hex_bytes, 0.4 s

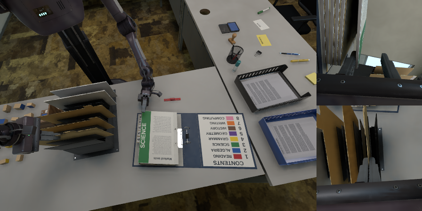R -417 539 155, 28 94 21, 18 16 -97, 1. L -131 796 364, -9 -2 -100, 16 -99 1, 49. Base. Camera 1616, -5 89 46, 100 5 0

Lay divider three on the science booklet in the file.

97A7E242E81C9BB814FFA67582F6AE8346A27DDC3F800800800
